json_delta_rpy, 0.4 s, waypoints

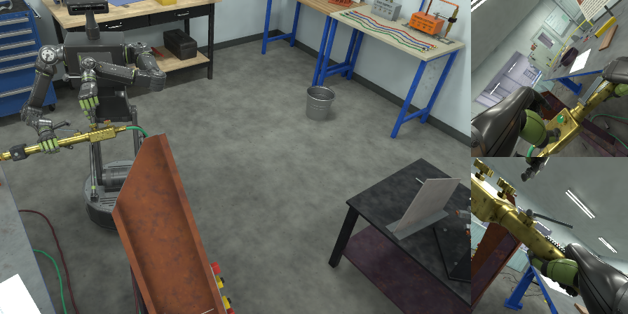R 634 -135 1040, 76 30 -57, 55 14 82, 0, tips 76 58 100, 20 33 82, 6 28 75, -8 25 73, -19 26 74. L 538 12 1178, 41 18 -89, -91 15 -39, 25, tips 15 -19 124, 15 -75 125, 6 -43 74, -10 -41 66, -22 -39 59. Base. Camera 1972 313 2141, -74 18 -65, 18 98 6

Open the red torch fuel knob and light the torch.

{"right": {"position": {"x": -2.0, "y": 0.6, "z": 4.6}, "rotation": {"roll": 1.8, "pitch": 1.6, "yaw": 0.1}, "thumb": {"thumb_x": -7.6, "thumb_y": 21.2, "thumb_z": -10.9}, "index": {"index_x": -0.4, "index_y": -2.2, "index_z": -2.5}, "middle": {"middle_x": 0.0, "middle_y": 0.6, "middle_z": -4.6}, "ring": {"ring_x": -0.1, "ring_y": 0.1, "ring_z": -2.7}, "little": {"little_x": 2.5, "little_y": -0.3, "little_z": -5.0}}, "left": {"position": {"x": -0.9, "y": 1.2, "z": 0.7}, "rotation": {"roll": -0.4, "pitch": -0.2, "yaw": 0.3}, "thumb": {"thumb_x": -0.1, "thumb_y": -0.1, "thumb_z": 0.0}, "index": {"index_x": -0.1, "index_y": 0.1, "index_z": 0.0}, "middle": {"middle_x": 0.0, "middle_y": -0.2, "middle_z": -1.1}, "ring": {"ring_x": -0.1, "ring_y": -0.2, "ring_z": -0.2}, "little": {"little_x": 0.1, "little_y": -0.1, "little_z": -0.2}}}
